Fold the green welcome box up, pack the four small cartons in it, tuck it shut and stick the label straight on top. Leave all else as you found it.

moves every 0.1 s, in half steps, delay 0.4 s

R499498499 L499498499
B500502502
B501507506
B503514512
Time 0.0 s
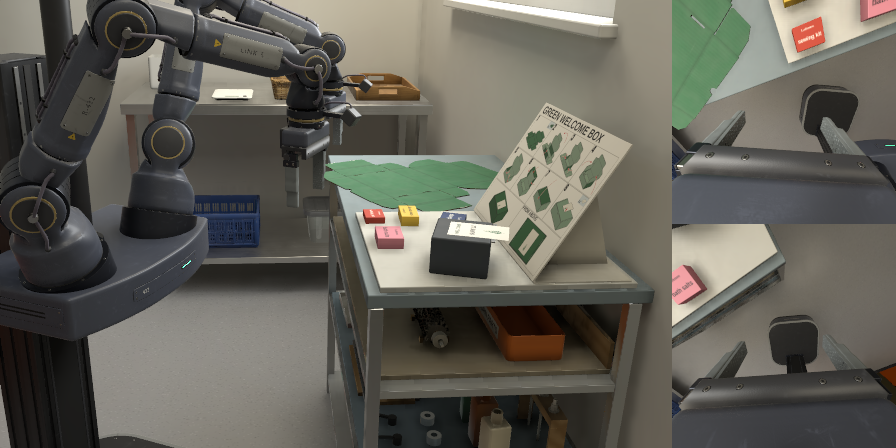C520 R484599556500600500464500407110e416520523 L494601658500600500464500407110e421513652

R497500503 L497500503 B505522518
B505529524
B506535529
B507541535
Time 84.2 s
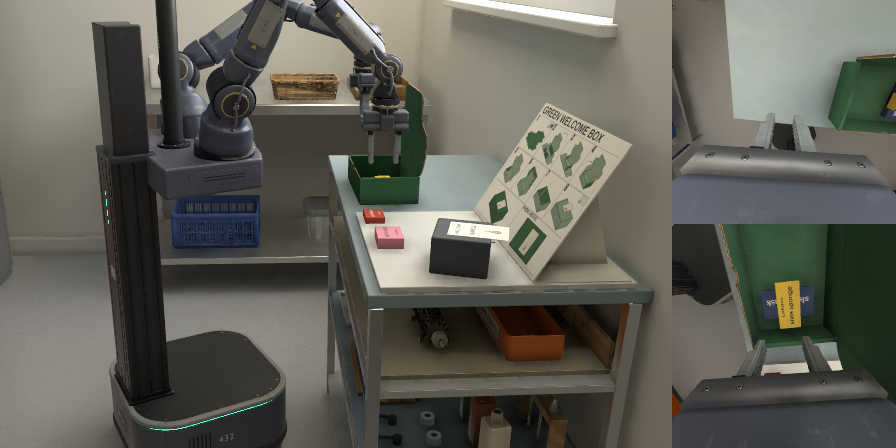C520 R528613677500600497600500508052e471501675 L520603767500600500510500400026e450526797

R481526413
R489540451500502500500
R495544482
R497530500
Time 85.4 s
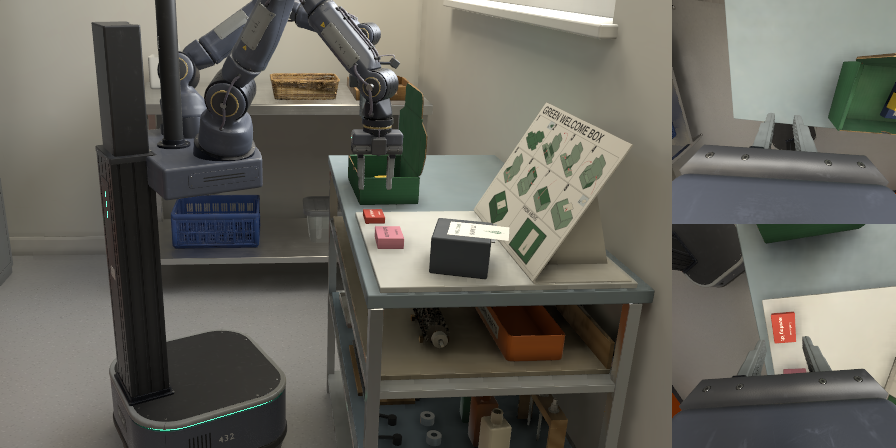C520 R521618637500600500600500506052e472505665 L520603767500600500510500400026e450526797

hold
hold
hold
hold
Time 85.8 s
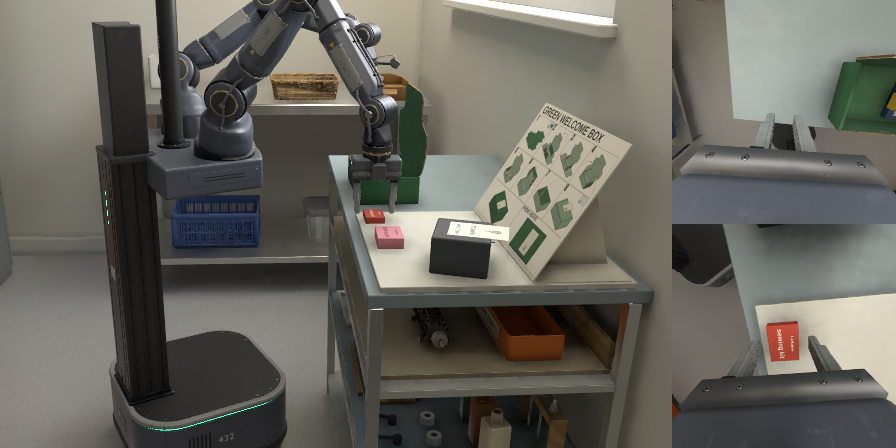C520 R521635638499600500600501507069e483512663 L520603767500600500510500400026e450526797

hold
R497498500499500499473
hold
hold
hold
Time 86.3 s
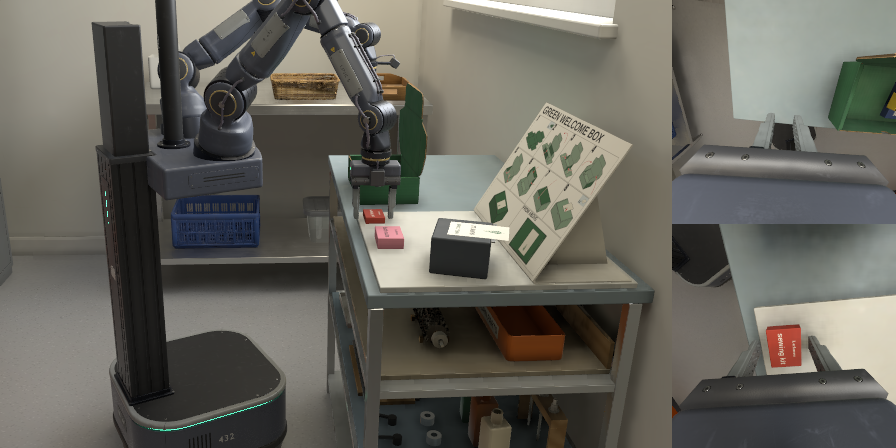C520 R521636638500600500600500507069e483513663 L520603767500600500510500400026e450526797

hold
hold
hold
hold
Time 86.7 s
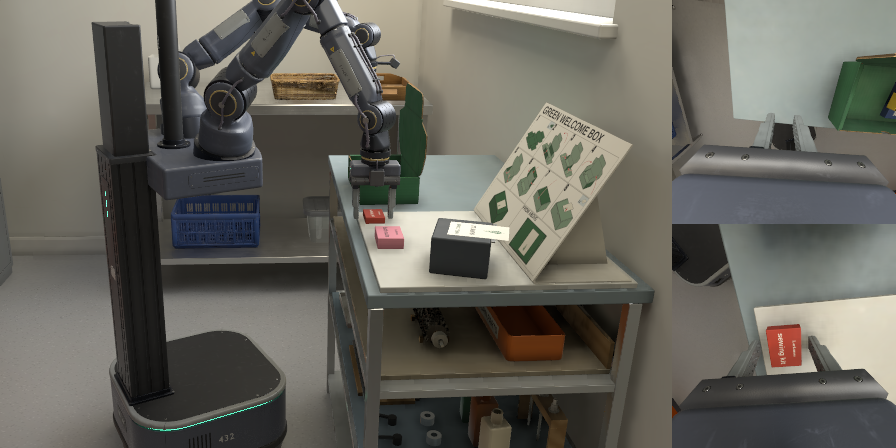C520 R521636638500600499600500507062e483513663 L520603767500600500510500400026e450526797

R499484504
R500458514
R501438537503500500500
R503430569503502500500
R505430596501502501500
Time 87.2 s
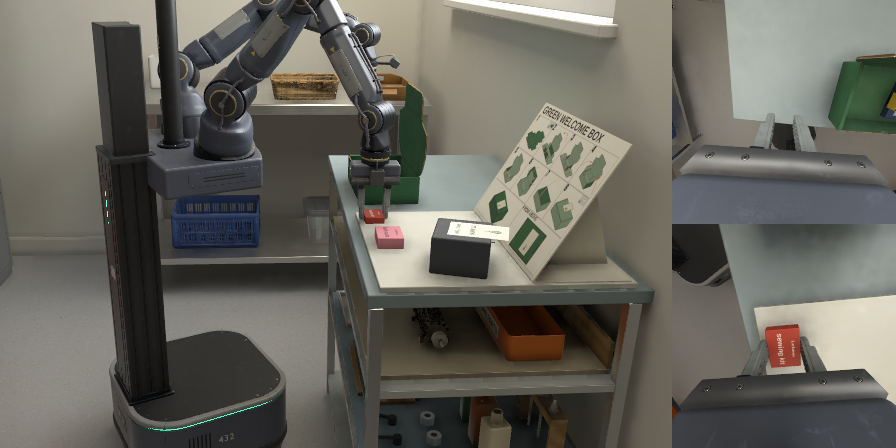C520 R521636638500600499600500507044e483513663 L520603767500600500510500400026e450526797

R504440609502500504500
R503450613
R504456617500498503500
R507466620
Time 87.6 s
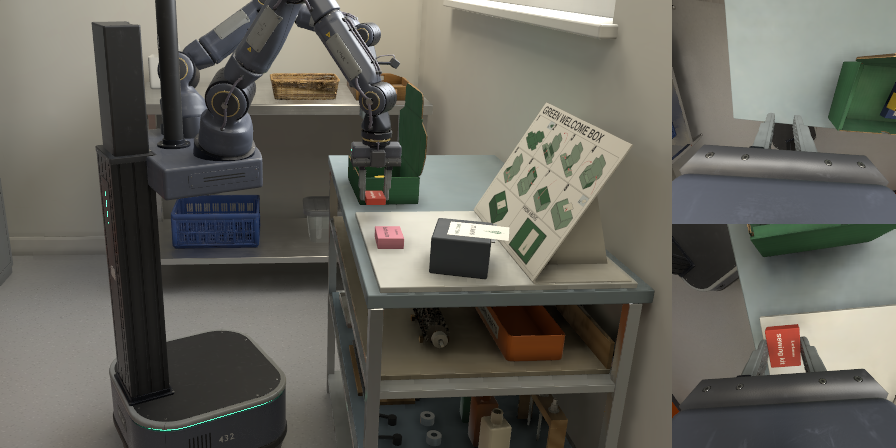C520 R522625646500600501600500506044e476506667 L520603767500600500510500400026e450526797

R507476623501498501500
R507486623501496501500
R510492626e523504552
R514504621500498497500
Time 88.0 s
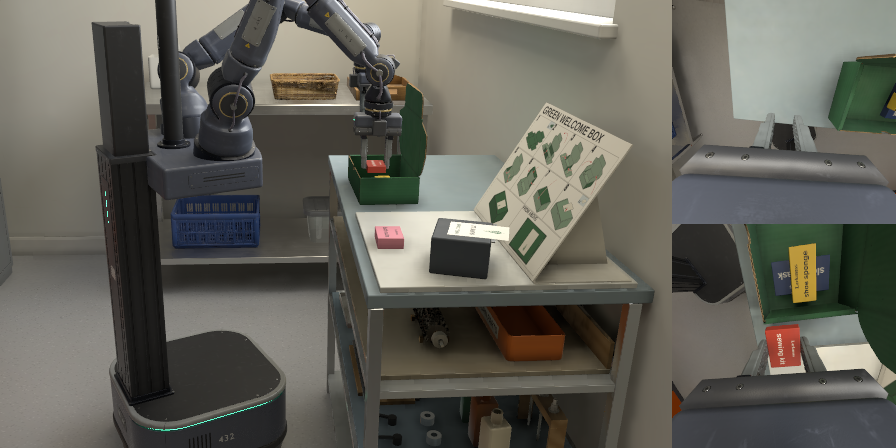C520 R523613671498600501600502507044e468500673 L520603767500600500510500400026e450526797

R514518616498500496500
R511530587498500496500
R506538549
R502532518
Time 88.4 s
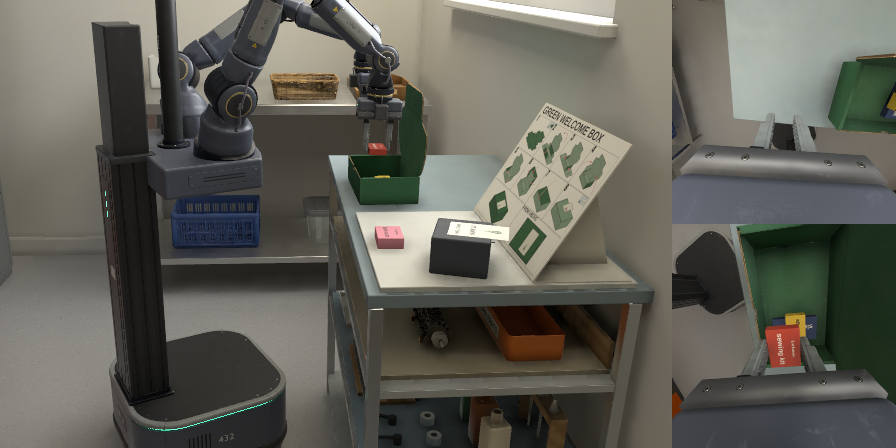C520 R525610698497600501600503509044e470499682 L520603767500600500510500400026e450526797

R499514504501500499500
hold
hold
hold
